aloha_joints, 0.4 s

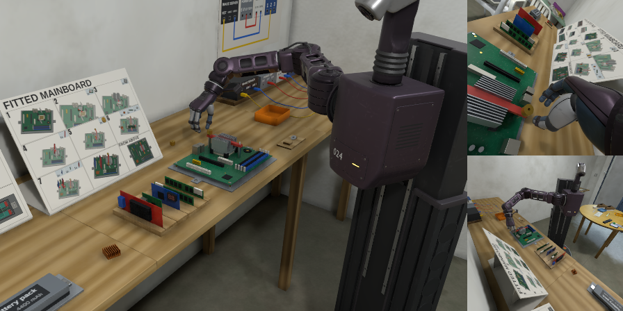R joints 86 120 -99 89 125 -55 -60, 231 -564 85, 0 1 -100, 96 27 0, 26, tips 13 20 105, 20 58 105, 5 59 106, -9 34 55, -18 33 50. Torso joints 604. Base. Camera 776 696 651, -42 -80 -43, -89 44 5
[1.497, 2.095, -1.726, 1.555, 2.177, -0.964, -1.055, 0.32, 0.013, 0.020, 0.105, 0.020, 0.058, 0.105, 0.005, 0.059, 0.106, -0.009, 0.034, 0.055, -0.018, 0.033, 0.050, 0.604, 0.000, 0.000, 0.000]

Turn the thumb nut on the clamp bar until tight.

[1.452, 2.209, -1.718, 1.779, 2.120, -0.875, -0.962, 0.32, 0.013, 0.020, 0.105, 0.020, 0.058, 0.106, 0.005, 0.059, 0.105, -0.009, 0.034, 0.055, -0.018, 0.033, 0.049, 0.604, 0.000, 0.000, 0.000]
